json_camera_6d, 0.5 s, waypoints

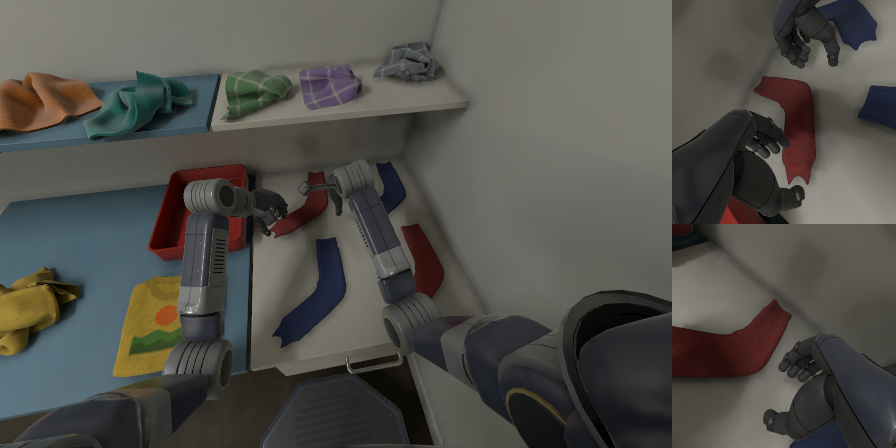R 1 -61 753, -1 58 82, -17 -80 57, 50, tips 15 14 124, 21 79 125, 4 79 126, -12 80 122, -28 82 109. L -166 -2 693, 1 60 80, -43 72 -54, 50, tips 15 -14 124, 21 -79 125, 4 -79 125, -12 -80 122, -28 -82 109. Base. Head -10 52. Camera 1365, 0 -61 -79
{"right": {"position": [0.001, -0.061, 0.753], "rotation": [-0.985, 0.139, -0.105, -0.173, -0.804, 0.568], "gripper": 0.050, "thumb": [0.015, 0.014, 0.124], "index": [0.021, 0.079, 0.125], "middle": [0.004, 0.079, 0.126], "ring": [-0.012, 0.080, 0.122], "little": [-0.028, 0.082, 0.109]}, "left": {"position": [-0.166, -0.002, 0.693], "rotation": [0.902, 0.341, -0.264, -0.432, 0.723, -0.539], "gripper": 0.050, "thumb": [0.015, -0.014, 0.124], "index": [0.021, -0.079, 0.125], "middle": [0.004, -0.079, 0.125], "ring": [-0.012, -0.080, 0.122], "little": [-0.028, -0.082, 0.109]}, "base": [0.000, 0.000, 0.000], "head": [-0.174, 0.906]}

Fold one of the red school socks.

{"right": {"position": [-0.084, -0.132, 0.819], "rotation": [-0.985, 0.139, -0.104, -0.174, -0.809, 0.562], "gripper": 0.050, "thumb": [0.015, 0.014, 0.124], "index": [0.021, 0.079, 0.126], "middle": [0.004, 0.079, 0.125], "ring": [-0.012, 0.081, 0.122], "little": [-0.028, 0.082, 0.109]}, "left": {"position": [-0.152, -0.017, 0.730], "rotation": [0.654, 0.600, -0.461, -0.756, 0.528, -0.386], "gripper": 0.050, "thumb": [0.015, -0.014, 0.124], "index": [0.021, -0.079, 0.125], "middle": [0.004, -0.079, 0.125], "ring": [-0.012, -0.080, 0.122], "little": [-0.028, -0.082, 0.109]}, "base": [0.000, 0.000, 0.000], "head": [-0.174, 0.906]}
